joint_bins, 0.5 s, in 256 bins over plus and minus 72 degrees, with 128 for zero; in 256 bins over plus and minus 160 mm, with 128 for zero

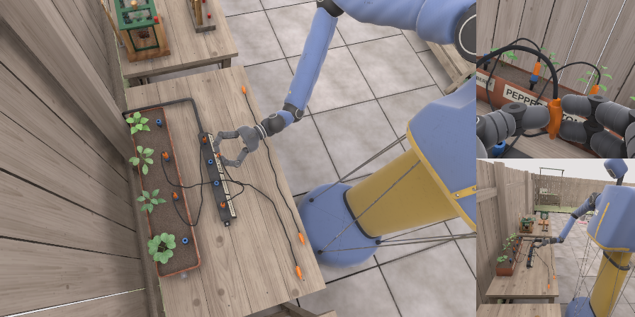R joints 1 62 -56 110 48 -10 122, 680 -411 170, 99 12 -10, 15 -96 26, 9, tips 0 -17 158, 15 15 159, -15 14 160. Torso joints 934. Base. Camera 813 -18 1170, -19 -33 -93, -92 39 5

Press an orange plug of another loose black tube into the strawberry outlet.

133 110 126 112 126 133 140 0 128 128 128 128 128 128 128 128 128 128 128 128 128
